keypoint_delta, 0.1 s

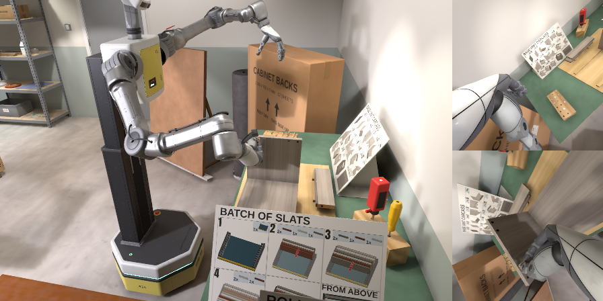R 97 501 1044, 24 -6 97, 43 90 -5, 0, tips 17 41 134, 18 61 135, 7 48 70, -11 46 62. L 213 323 1709, -17 98 4, -91 -17 38, 104, tips 9 10 133, 25 -112 134, 7 -113 135, -11 -114 132. Base. Camera 1509, -1 45 89, 100 3 0

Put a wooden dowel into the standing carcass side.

R501500502t499506498i501495498m500500500r500499501 L500500500t500500500r500500500 B500500500
